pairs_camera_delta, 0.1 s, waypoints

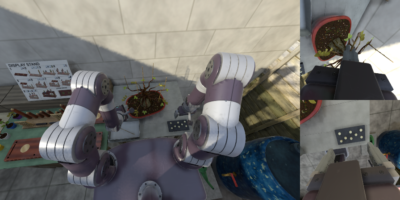R 225 103 748, 3 44 90, 99 -14 3, 94. L -172 51 766, 7 -34 94, -31 -90 -31, 2. Base. Camera 889, 0 -55 -83

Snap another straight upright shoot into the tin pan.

R: position x=+0 y=-1 z=+1 rotation rx=-0.8 ry=+0.0 rz=+0.0 | L: position x=+5 y=+20 z=-2 rotation rx=-7.0 ry=-1.8 rz=+7.8 grip=-2 | base forward=+0 left=+0 turn_left=+0.0
